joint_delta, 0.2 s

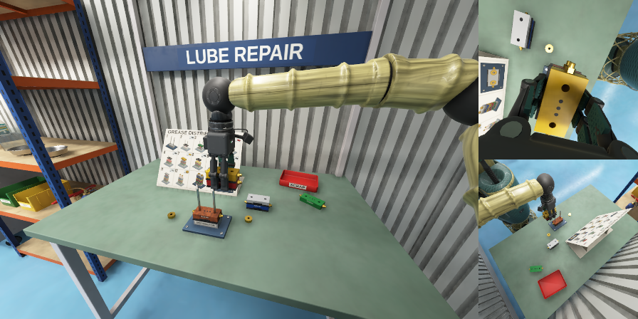R joints 137 26 74 108 -48 -85 -2, 568 34 199, 0 0 -100, -97 25 0, 52. Torso joints 408. Base. Camera 144 -2 434, 93 -2 -38, -3 -100 0

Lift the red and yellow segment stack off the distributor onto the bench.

R512562499551497486496490 B500500500
